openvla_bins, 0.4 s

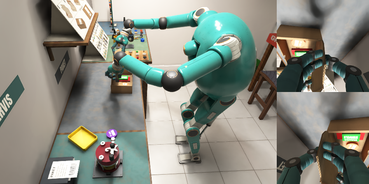R -162 -266 1398, -40 90 14, 91 40 4, 0, tips 0 -8 145, 12 7 146, -12 6 146. L -157 -93 1183, -29 32 90, -95 -4 -30, 0, tips 0 8 145, 12 -6 146, -12 -6 146. Base. Camera 838, 0 -77 -63

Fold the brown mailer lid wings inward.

137 131 125 107 200 147 0 128 128 128 128 128 128 128 128 128 136 127 132 144 79 71 0 128 128 128 128 127 128 128 128 128 128 128 128
